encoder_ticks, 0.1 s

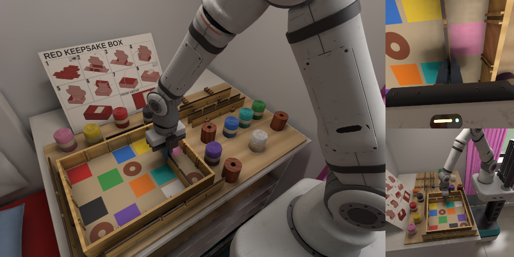R joints -25 31 119 1 30 24, 474 191 51, 0 1 -100, 0 -100 -1, 4. Torso joints 520. Base. Camera 76 399 593, 58 -44 -68, -57 -82 5
1768,2399,3401,2058,2393,2317,4,520,0,0,2048

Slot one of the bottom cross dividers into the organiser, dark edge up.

1767,2401,3399,2054,2395,2322,0,520,0,0,2048
